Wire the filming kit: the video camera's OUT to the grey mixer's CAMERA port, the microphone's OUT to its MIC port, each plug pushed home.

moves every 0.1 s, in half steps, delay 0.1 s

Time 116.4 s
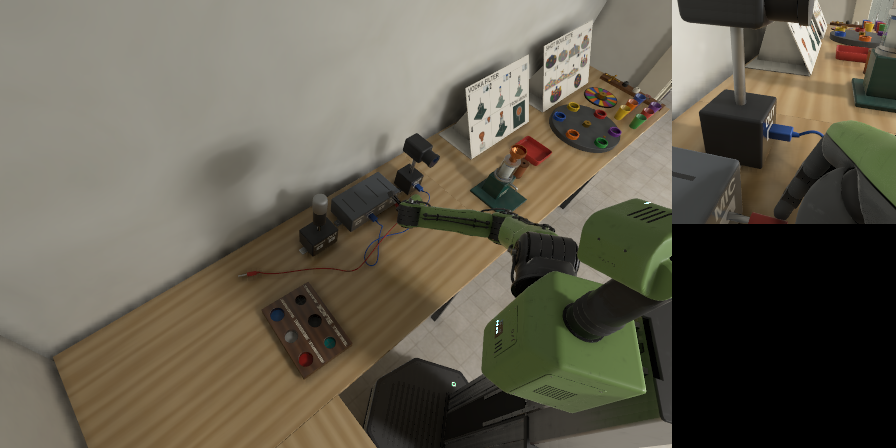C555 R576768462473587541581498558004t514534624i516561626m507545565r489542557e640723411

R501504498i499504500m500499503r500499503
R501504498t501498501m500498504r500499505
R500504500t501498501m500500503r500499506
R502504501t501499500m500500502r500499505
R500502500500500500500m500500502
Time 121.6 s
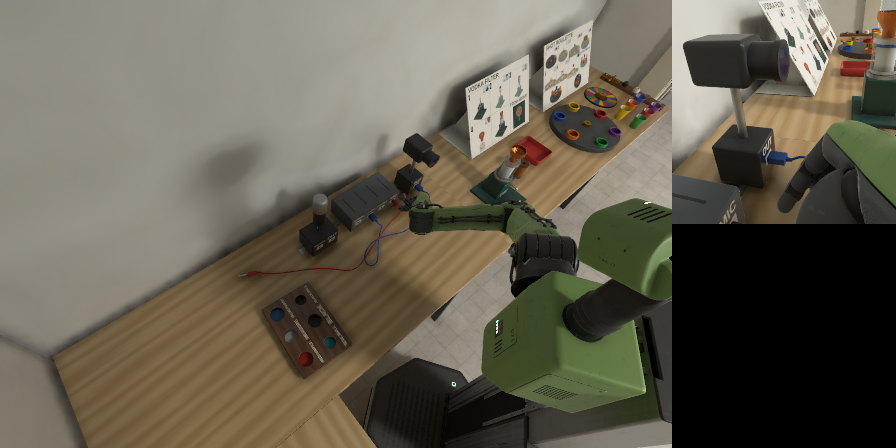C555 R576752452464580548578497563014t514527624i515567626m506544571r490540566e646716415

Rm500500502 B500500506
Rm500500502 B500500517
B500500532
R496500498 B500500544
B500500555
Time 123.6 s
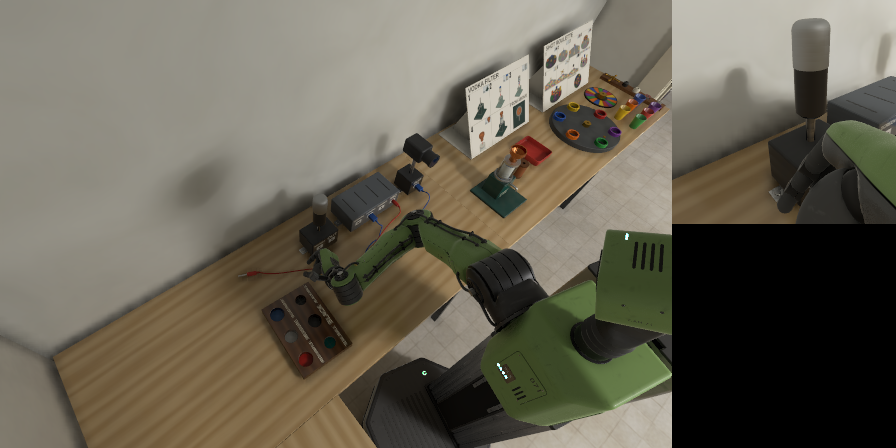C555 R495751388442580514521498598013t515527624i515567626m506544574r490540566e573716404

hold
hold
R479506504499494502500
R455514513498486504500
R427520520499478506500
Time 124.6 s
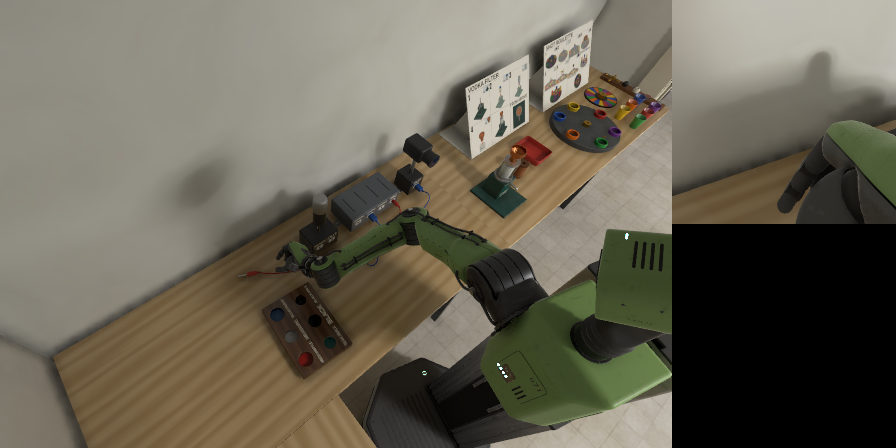C555 R470759396435576496493499600013t515527624i515567626m506544574r490540566e569714404

R444544517502476496500
R467542500501484494500
R487524494
R497506497501498498500
hold
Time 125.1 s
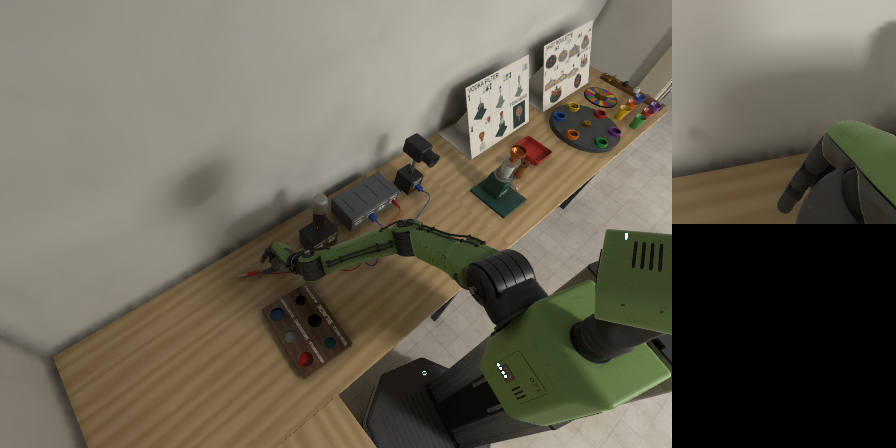C555 R460768398439578487478498597013t515527624i515567626m506544574r490540566e566720398

hold
R491504500501500498500
R481510498502498496500
R472516494501498494500
R470520493500498491500
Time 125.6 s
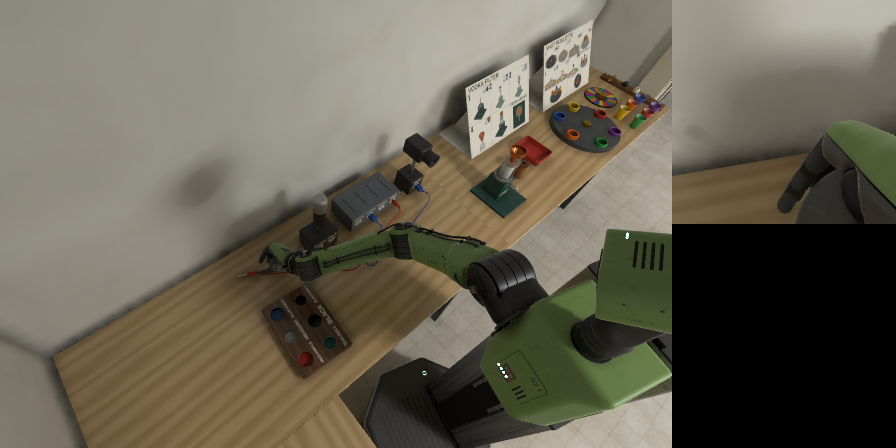C555 R457770398441580487477498597013t515527624i515567626m506544574r490540566e564721395

R474520495500498491500
R482520496501498494500
R488520497500498496500
R492518499500498496500
R496518500
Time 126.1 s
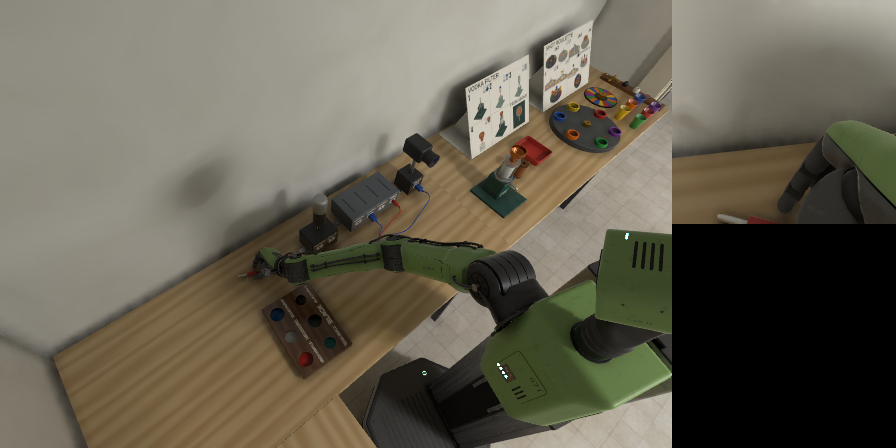C555 R452776397447583486475500597013t515527624i515567626m506544574r490540566e557725387

R498514499499498497500
R502510501
hold
R500510500
hold
Rt499503500i500495499
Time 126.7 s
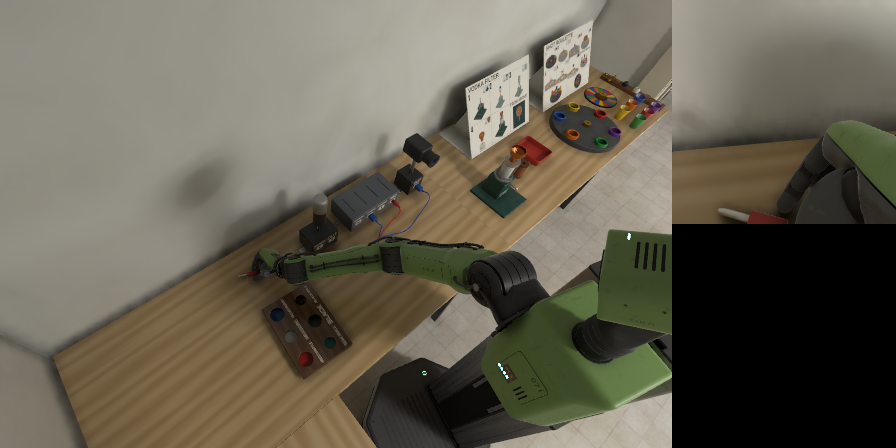C555 R451777396447584486474500597013t515527624i515567626m506544574r490540566e556725386

Rt499504500i500494500
hold
Rt499504500i500495500
Rt500504500i501493500
Rt500504500i501493500
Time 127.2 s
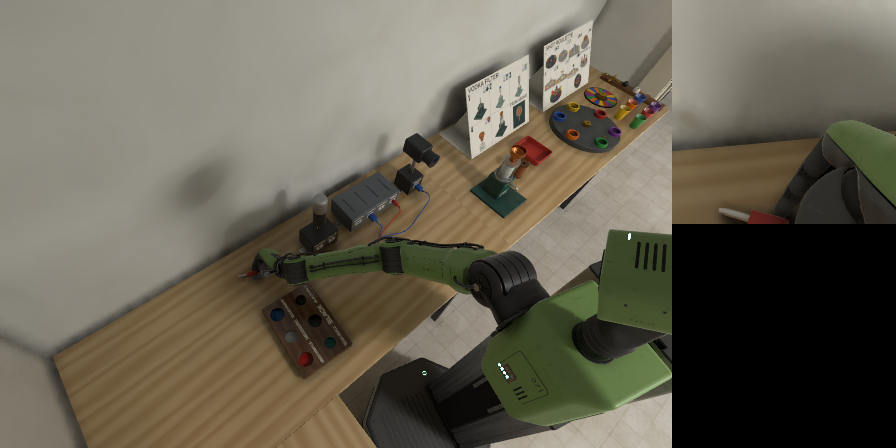C555 R451777396447584486474500597007t516531624i515562626m506544574r490540566e556725386

Rt499505500i501492499
Rt499505500i501491499
Rt500503499i501492498
Rt500508497i502487495m500500498r500500498
Rt501513495i503482493m500500497r500500497
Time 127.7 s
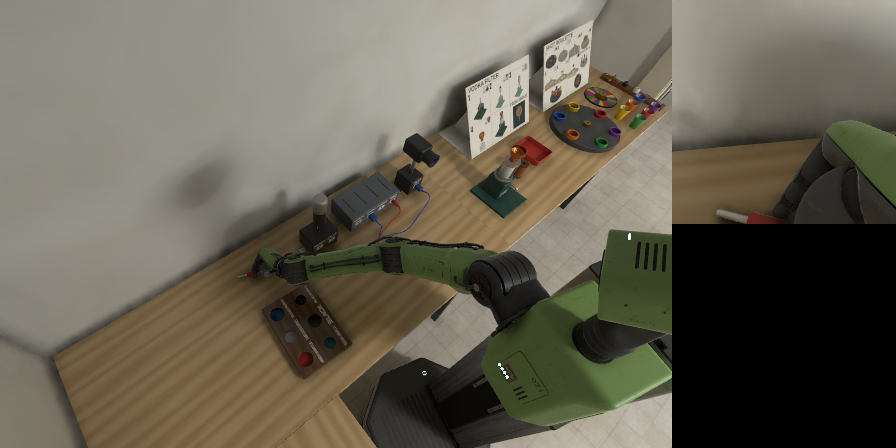C555 R452777397447584486474500597002t516534625i516558627m506544574r490540566e556725386

Rm500500497r500500497
R500506500m500500497r500500497
R499500502500500500500m500500497r500500497
R499492502501500503500
R501482503500502504500m500500497r500501497
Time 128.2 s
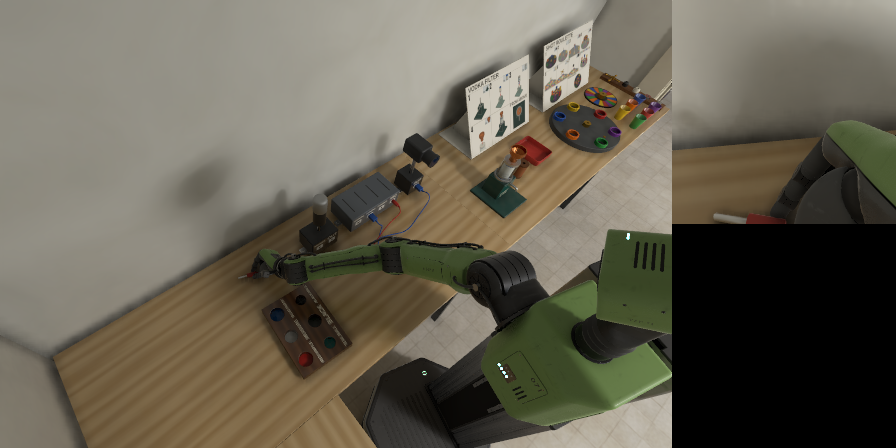C555 R451777396447584486474500597001t516535624i518557627m506544569r490541561e556725386

R503472503500502504500t501512496i500486494m500500497
R502468501500502504500t501507498i499491497m500500497r500501497
R501470498500502504500t502506498i500493497m500501497r500501498
R500482500t502507498i501493498m500501499r500501499
hold
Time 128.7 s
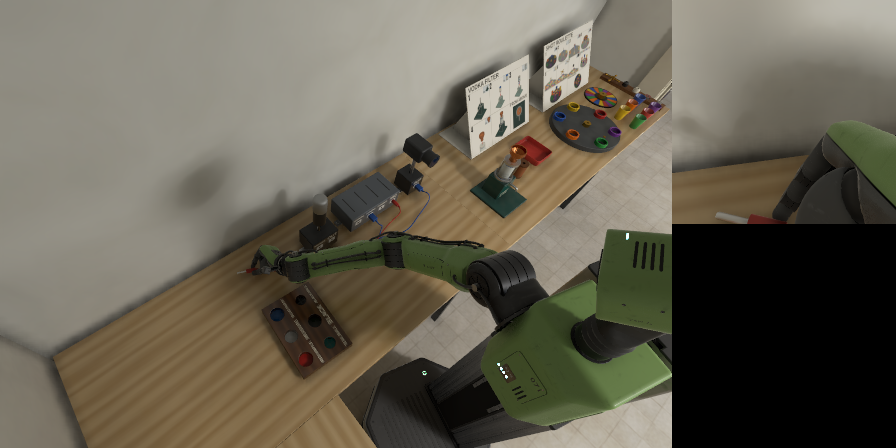C555 R452770397444582487476498597003t515533624i516557626m506545564r490542557e558723389

R500500500500500500500r500500501
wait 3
R501500498
R499500497
hold
hold
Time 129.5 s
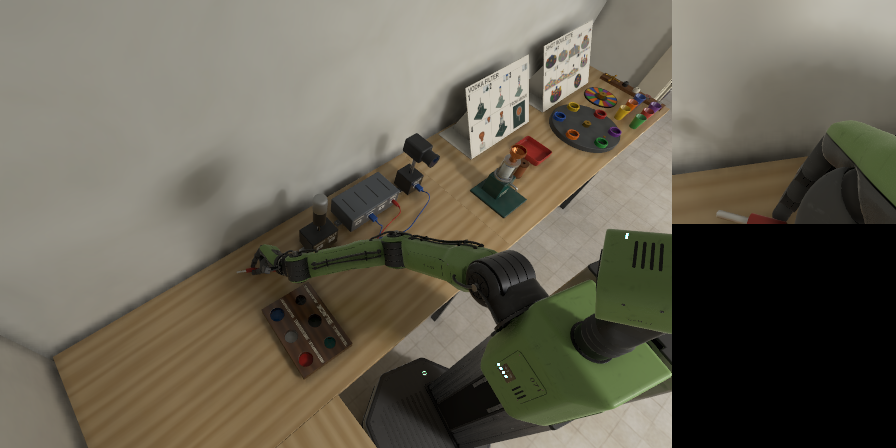C555 R451770397444582487476499597003t516533624i516557626m506545564r490542558e558723389

R501500498
hold
R506490492497504501500
R515472481494512504500
R536462459488522508500
R561462433478532510500t501508498
R581470418471536511500t501510497i501491497r500500499
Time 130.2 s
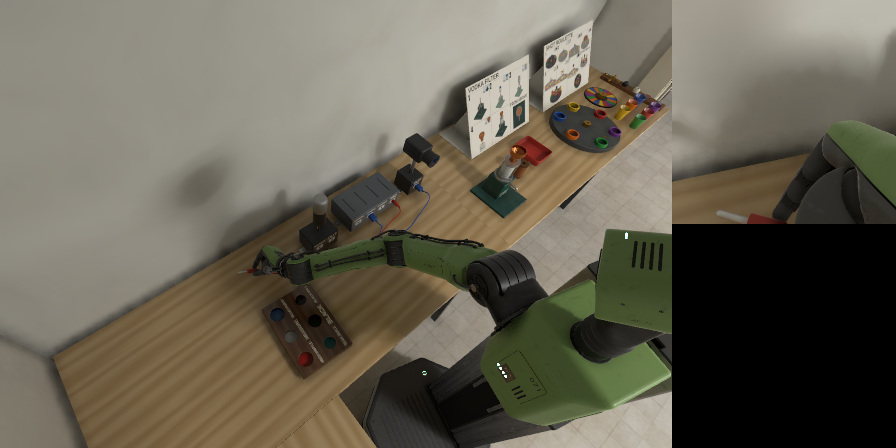C555 R457765391439579488487505599003t516533624i516557626m506545564r490542558e562724391

R591478414469538510500t501511497i502489496m500500499
R595486416468534508500t501513496i502488495r500501499
R597490416469530506500t502514496i502487495r500501499
R597494416469526501500t502516495i502486495m500500499
R595496416470522499500t502515495
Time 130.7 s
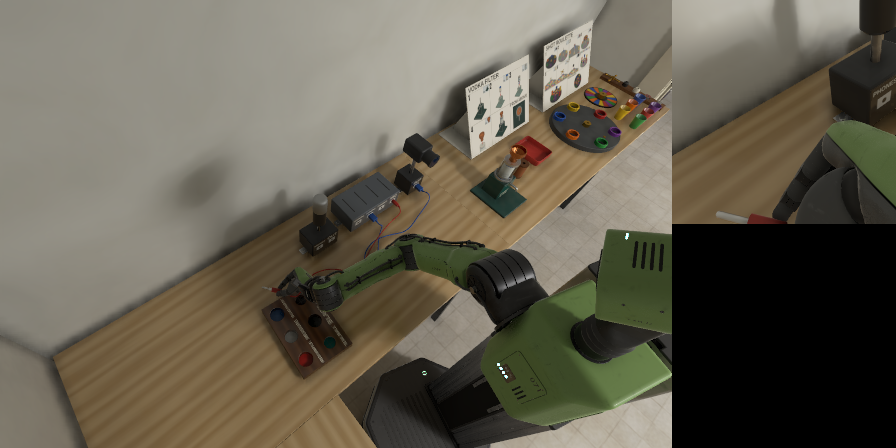C555 R478759371430571488513529595002t515534624i516557626m506545564r490543556e570728390

R584498421472516498500
R564502437477510496500
R539502456486504496500
R516502479493500497500
Rt502510497i502489496
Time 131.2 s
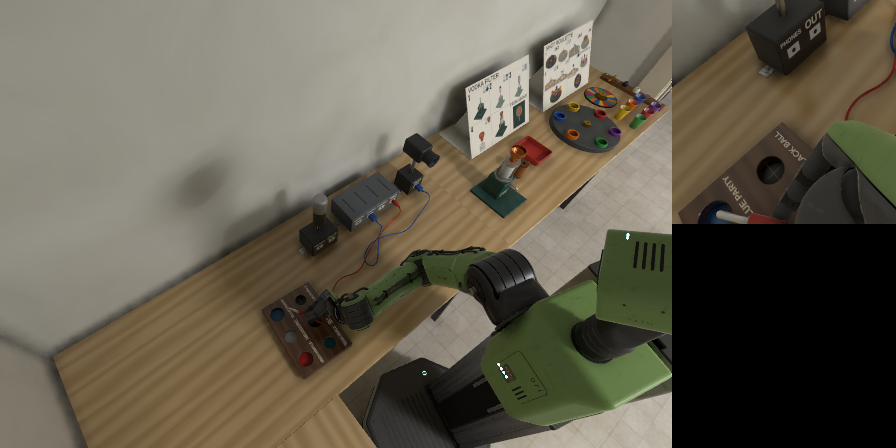C555 R497758354429569482525548584002t516534624i516557626m507545563r490543556e579736382

R499502497t501506499i501493498
Rt501506498m500500501r500499501
Rt501507498
hold
B500500493
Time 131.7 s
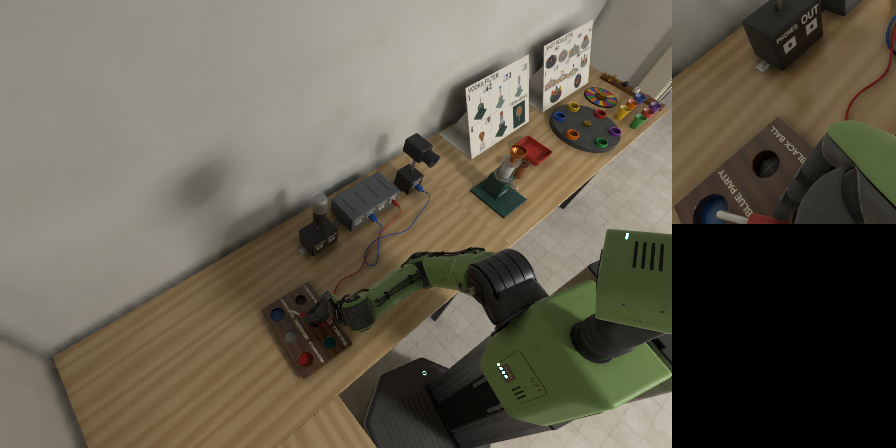C555 R497759353430569482525548584003t516534624i516558626m507545564r490542557e580737381

B500500479
B500500462
R503500503 B500500449
Rm500499501r500500501 B500500438
R501500503499500502500 B500500430
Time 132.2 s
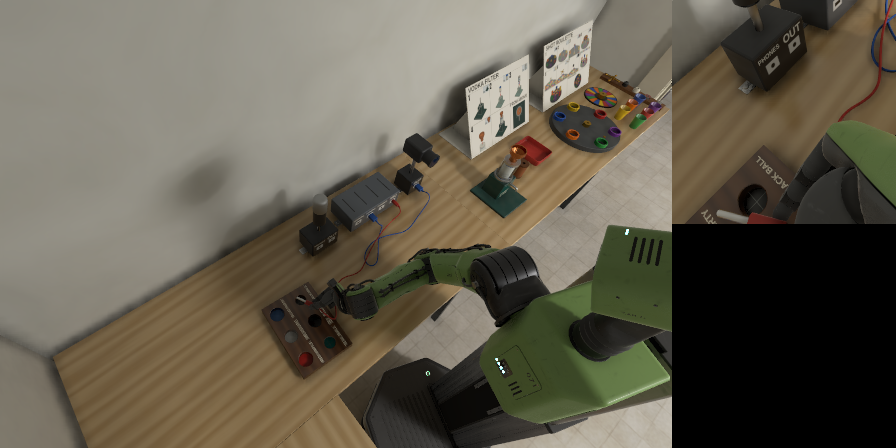C555 R502759365428569488533548581003t516534624i516558626m507545564r490542557e587737386

B500500426
R502498501500500500500 B500500426
B500500428
B500500434
R498500499 B500500444
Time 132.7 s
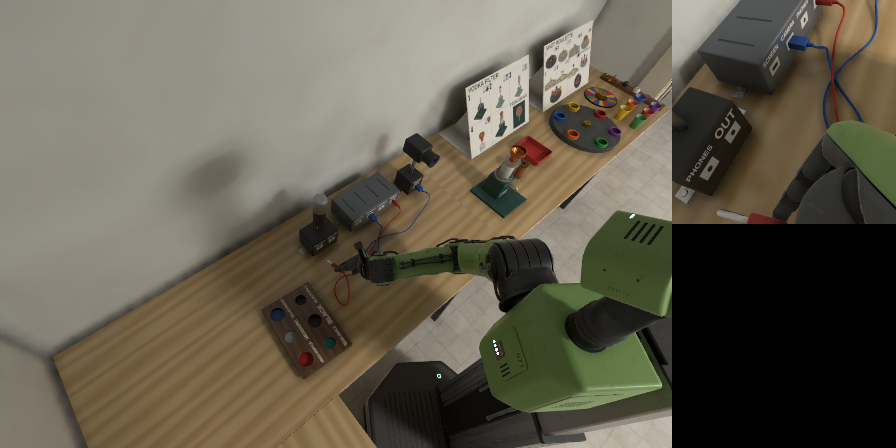C555 R522759396428569508553548570002t516534624i516558626m507544565r490542558e609736393

B500500456
B500500470
B500500486
R498500499
hold
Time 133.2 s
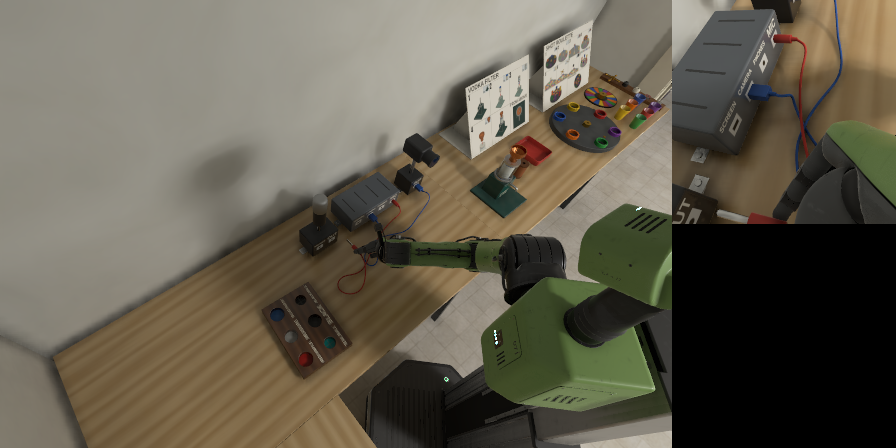C555 R536759409429568518562548562002t516534624i516558626m507544565r490542558e622737394

hold
hold
R501498498
hold
hold
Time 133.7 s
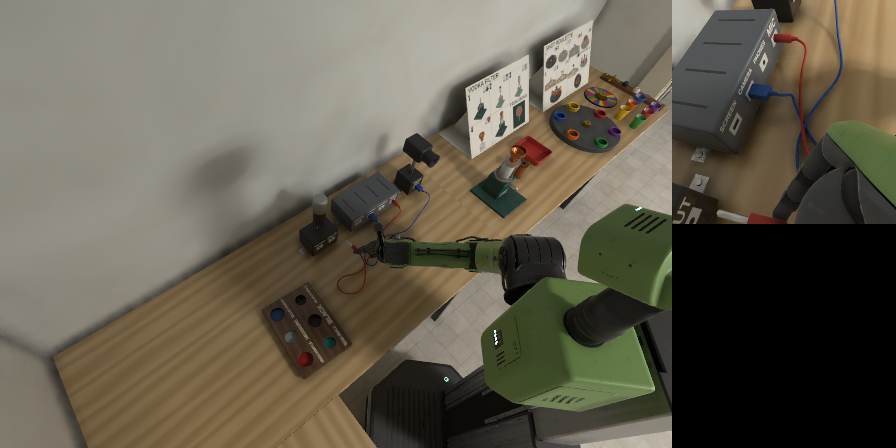C555 R535759409429569518562548562002t516534624i516558626m507544565r490542558e621737394

hold
R478530495491508496500
R462554492483514490500
R467544491486510492500
Rt500509497i501491497
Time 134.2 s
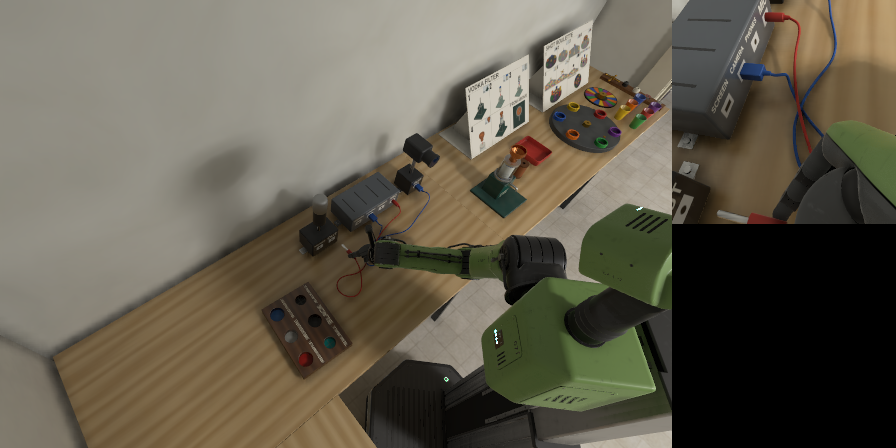C555 R531766408433573516568550554002t516534624i516558626m507544565r490542558e615740390

Rt500507498i501493498m500501499r500500499
Rm500501500
hold
Rm500500501
R495502502500502500500
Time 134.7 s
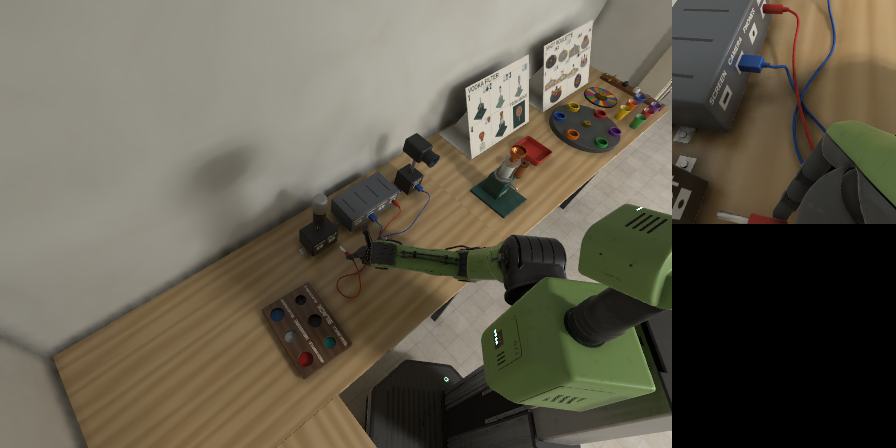C555 R530766408434573516568550553003t515534624i516558626m507545565r490542557e613741388

R491506509
R486508516502502501500
R482510520
R482508520502502501500
R485506519502502501500
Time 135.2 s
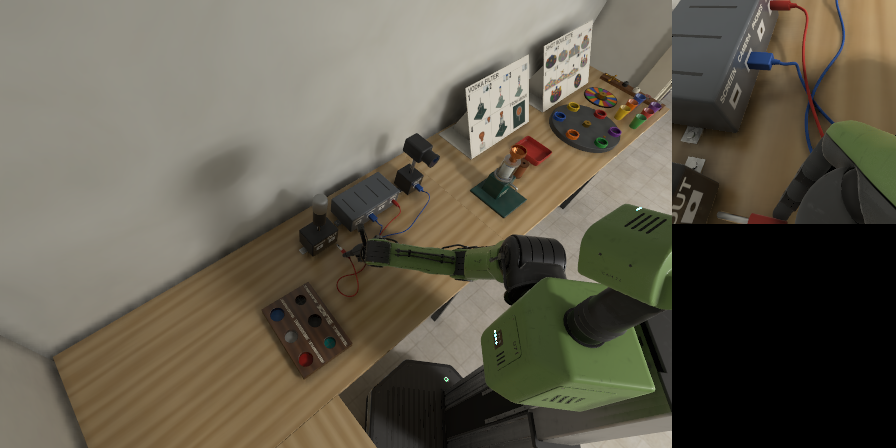C555 R527768411434573517569550553002t515534624i516558626m507545565r490542557e611740389

R488504517
R489502515
R491500509
R496500505500500500500
hold
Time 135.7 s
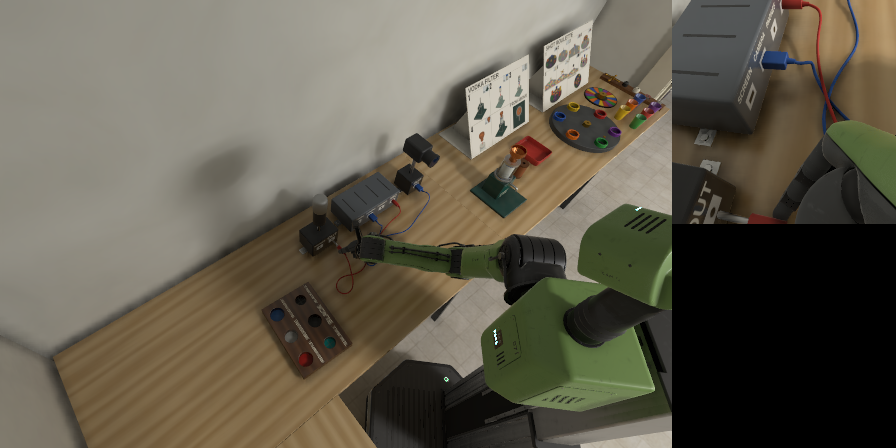C555 R524769415434572519569550553002t515534624i516558626m507545565r490542557e608740390

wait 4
R503500499
hold
hold
hold
R499498502499500497500
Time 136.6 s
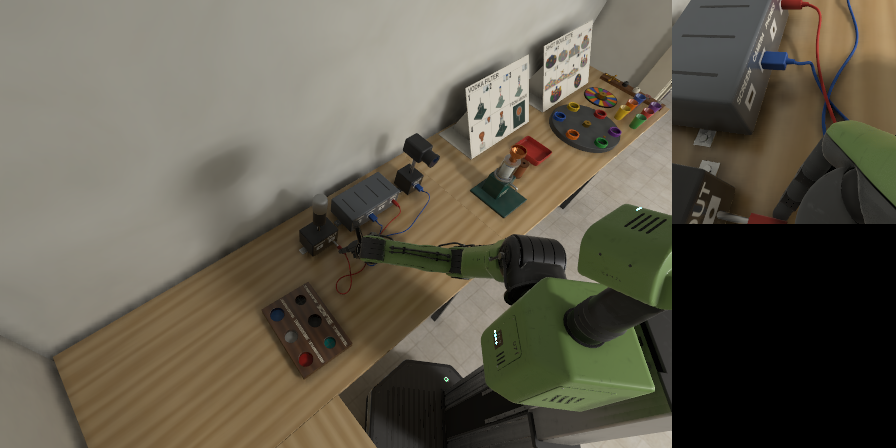C555 R524769415434572519569550553002t515534624i516558626m507545565r490542557e609740390

R496498505500500496500
R495498506500500496500
R495498506
R495500506
R495500506
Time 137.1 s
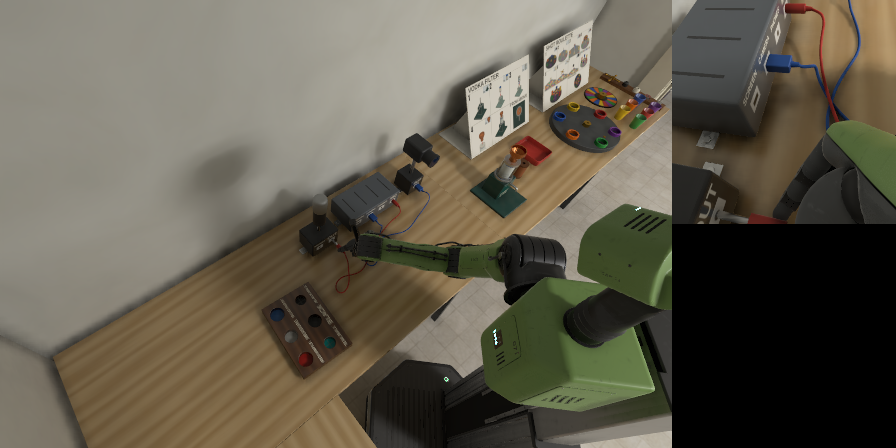C555 R523769416436574519571548553002t515534624i516558626m507545565r490542557e606739390

R496500505500500500500
hold
hold
R500498500
hold
hold
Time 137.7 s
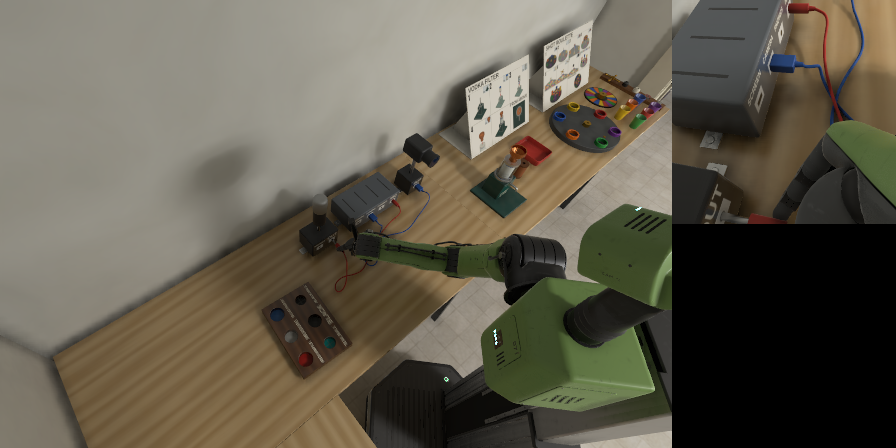C555 R523769417436574519571547553002t515534624i516558626m507545565r490542557e606739390

R499500502t501511497i502488496r500500501
R496500505t502517494i503482493
R492500507501500498500m500500499r500500499
R491498509t502517494m500500498
R491498509r500501498
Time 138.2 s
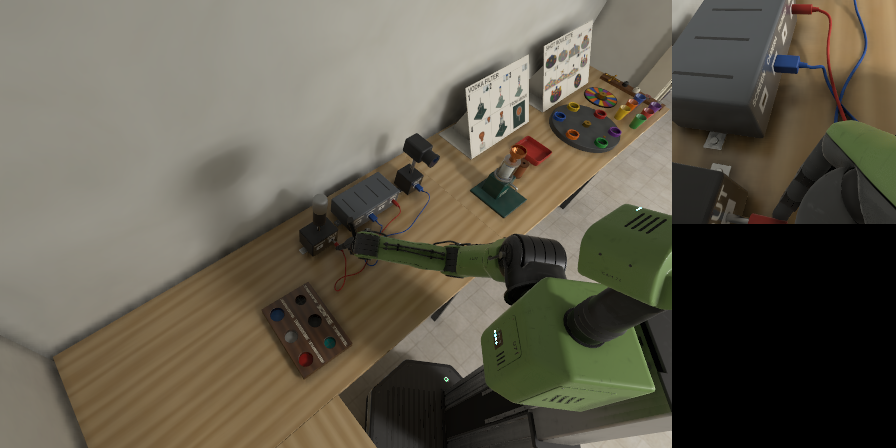C555 R522769418436575519571547553001t515535624i516557626m507545565r490542557e605739391

R491500509t503520492i504479491
R491500511t504524491i505475489
R488500512t504527489i505472487
R488498512t504530486i506469484
R488498512502500501500t506532484i507466481
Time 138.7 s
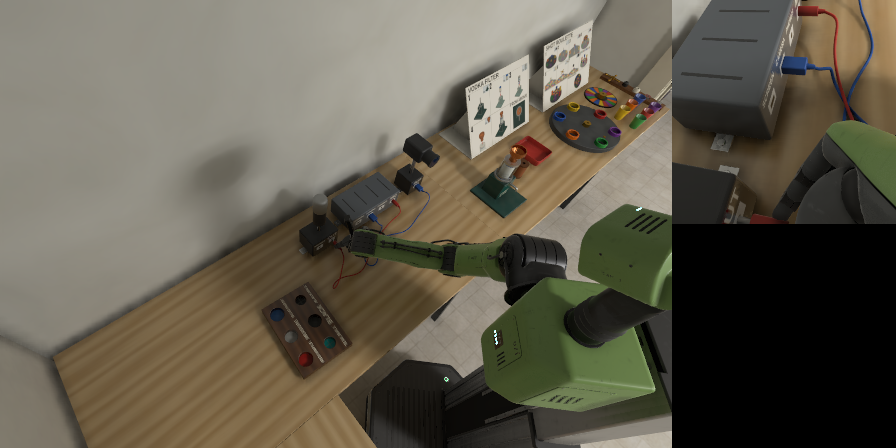C555 R520769420437575520571546553000t514536624i516557626m507545563r490543556e603738391

R486498516t506533483i507464480
R484500517
R483500519t509532484
R484506515501498498500t505525487i506470482
R483508514i507469481
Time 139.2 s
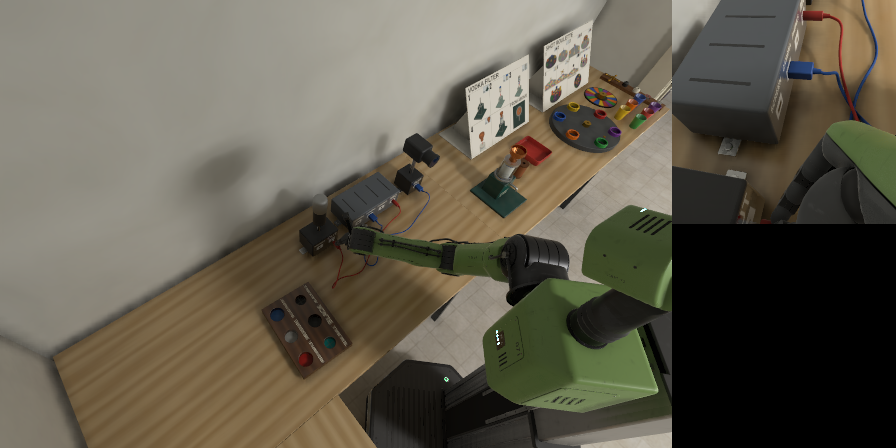C555 R519768422437575521572545553000t513542622i517553625m507545563r490543556e600738392

Rt506526486
R486510511
hold
R487508509t507525487
R490508507500500500500t506517492i505478488m500500502r500499502
R494506504t504500500i501497497m500497504r500497506
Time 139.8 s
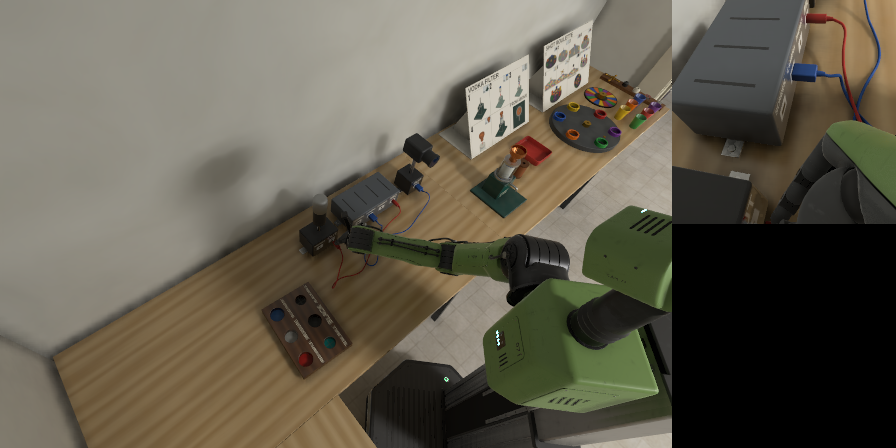C555 R519767422438576520572545553000t512542621i517553625m507545563r490543556e600737392

R494506504500500500500t503488503i499510501m500499506r500498506
R497506503t502486503i498513501m500500505r500499506
R505504494t501485503i498513502m500500503r500500505
R514502484t500494501m500500502
R511504481497500501500t500499500i500501500m499500502
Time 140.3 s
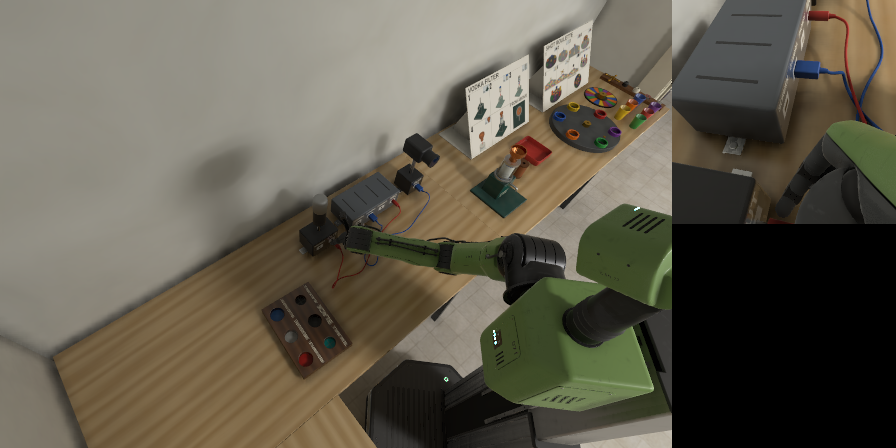C555 R519768422438576520572545553012t515527625i515566626m507543570r490541565e601738392

R505508485t499502500i500498500m499500502
Rt500502500m500500502
R499504497m500500502
R500500500500500500500
R501500498
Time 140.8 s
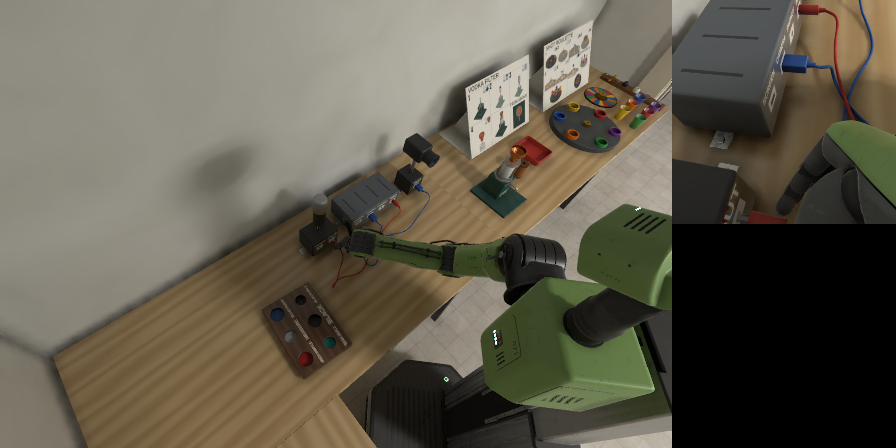C555 R520769419438576519572546553010t515529625i515565626m506543573r490541566e602739391

Rt500505500i501494500
Rt500506500i501493500
Rt500506500i501493500
Rt500506500i501493500
Rt500508497i501491497
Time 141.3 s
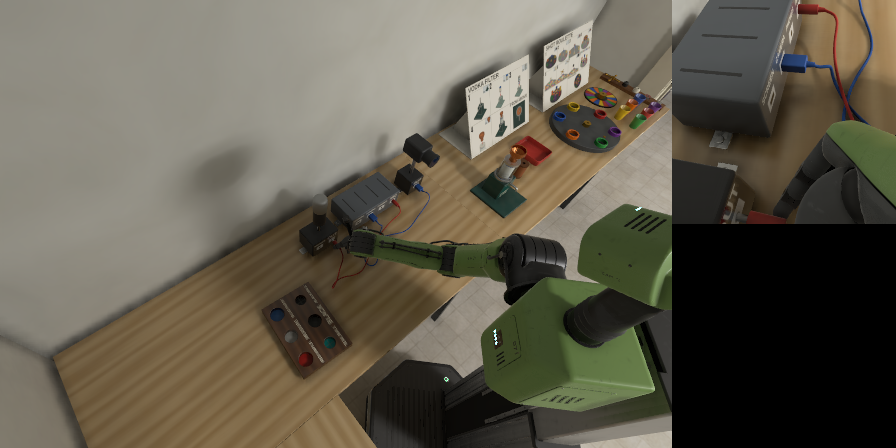C555 R520769419438576519572546553003t515533625i516559626m506543574r490541566e602739391

Rt502521491i504478490m500500498r500500498
Rt504533483i506467481m500500497r500500497
Rt504535482i504466479m500500497
R497498503i502466480m500500497r500500497
R496500505t505535483m500500497r500500497
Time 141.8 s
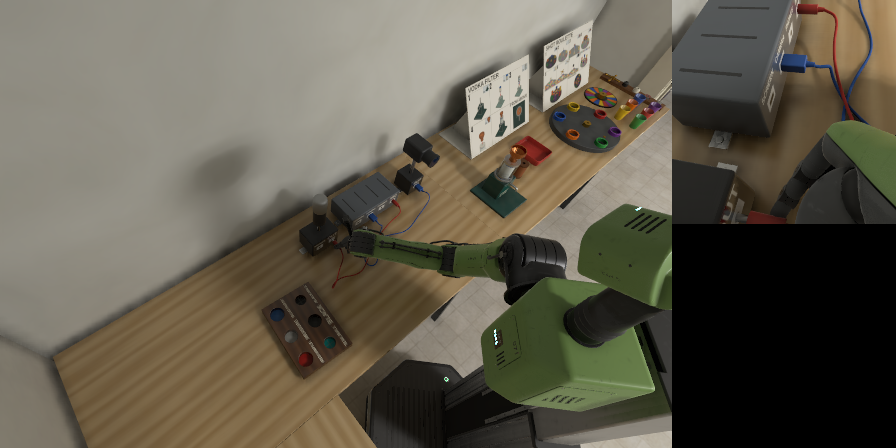C555 R520770419438576519572546552000t514535624i517557625m506543571r490541563e602739391

R492498507m500500497
R489498510t508535482m500500497r500501497
R485500513
R484500517m500500497r500501497
R480500520502498501500
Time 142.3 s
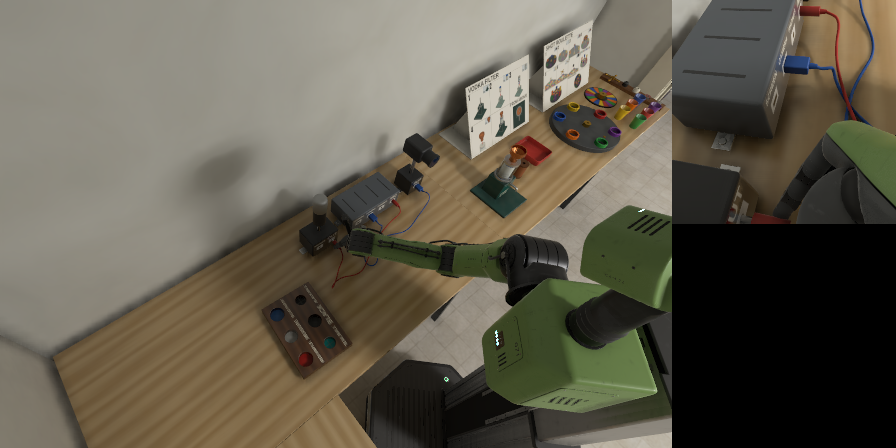C555 R519769420438576519572545552000t512536624i516557625m506543566r490542558e601738391

R479500521
R484500517i507466481m500501498r500501499
R486500511500500500500
hold
hold
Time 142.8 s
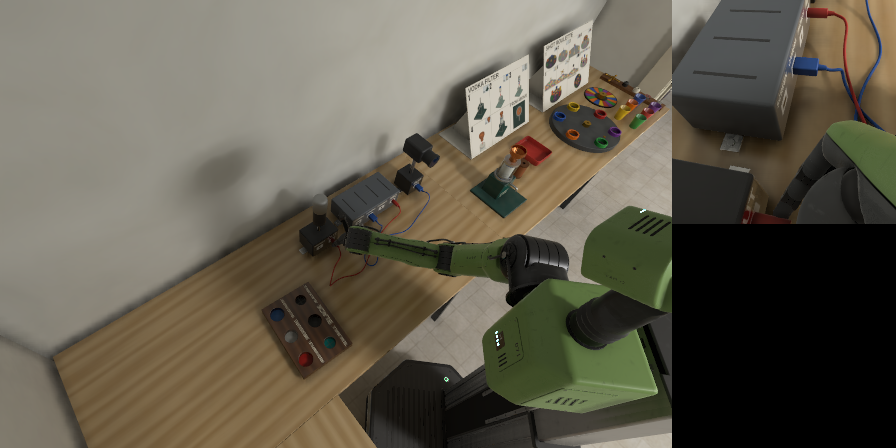C555 R518769422439577520573544553000t512536624i516558626m506545563r490543556e599738391

R492502507t508526489i505473487
R497504503500500500500t503509497i502490497
Rt500499500i500501500
R497500503t499499500i499502500
R508482501503500499500t500498500i499503500
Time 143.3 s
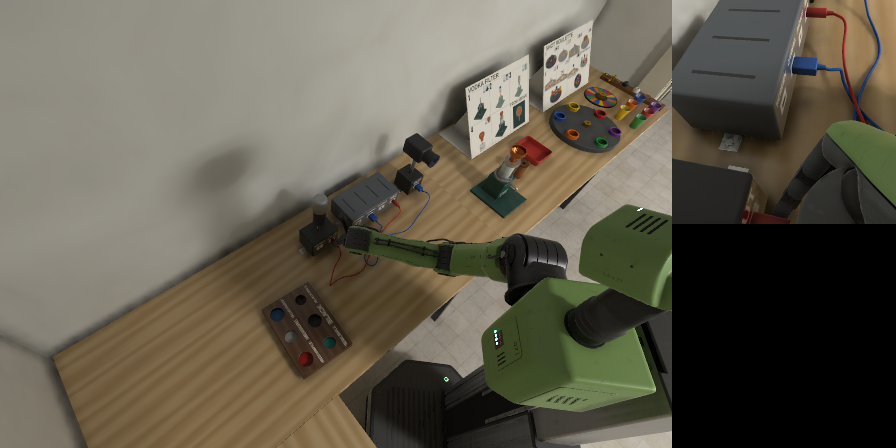C555 R518769422439577519573544552003t512534624i516559626m506545563r490543556e599738391

R521456496506500501500t500497500i499503500
R532422484512496508500t502489500i500511499m500499505r500498504
R534400469515488516500t502482500i500518499m500499504r500497506
R525396450515476524500t502484501i500516500m500500507r500498507
R513404438515468531500m500500506r500499505
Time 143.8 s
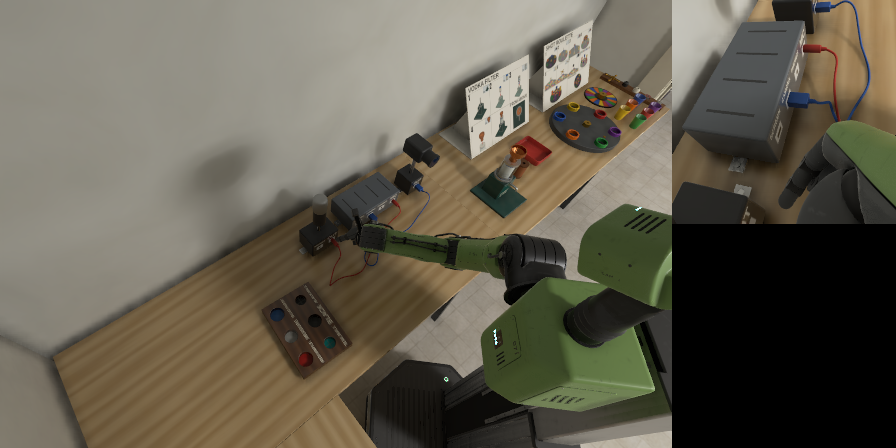C555 R523752418432570522566545560024t514520624i515575625m506544567r490540561e604736396

R506424443512468527500t501496500m500500506r500500504
R506444459509476519500
R502470477504486511500
hold
R498498499
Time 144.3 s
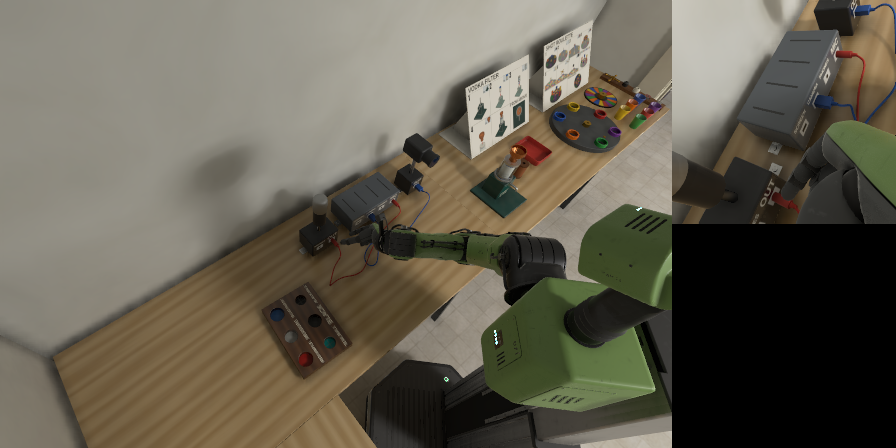C555 R525736407417555511543549575034t515513624i515580626m506544574r490540566e613734399

R500500500500500500500
R500500500
hold
hold
hold
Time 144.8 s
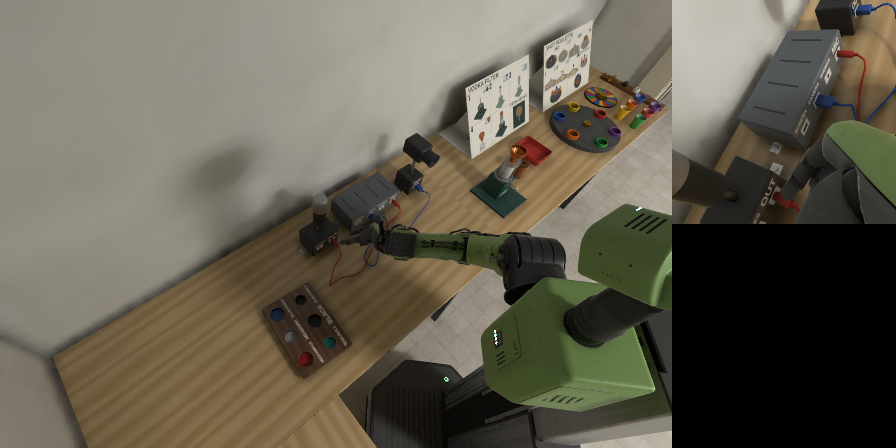C555 R525736407417555511543549575034t515513624i515580626m506544574r490540566e613734399

hold
hold
hold
hold
hold
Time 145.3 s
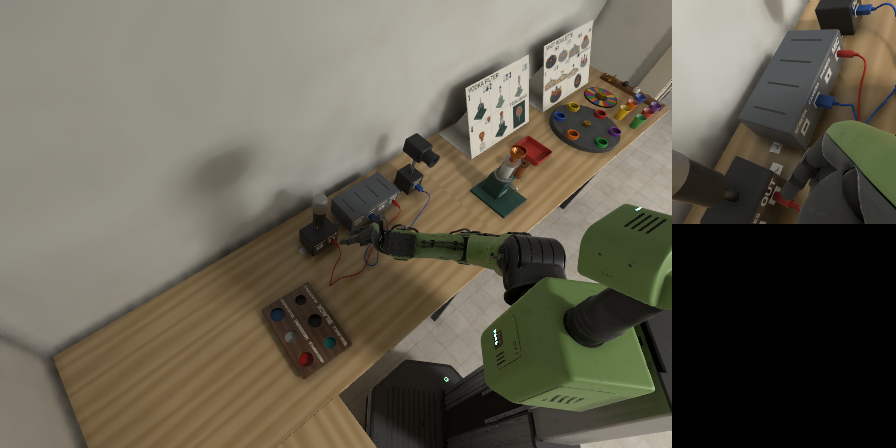C555 R525736407417555511543549575034t515513624i515580626m506544574r490540566e613734399

done
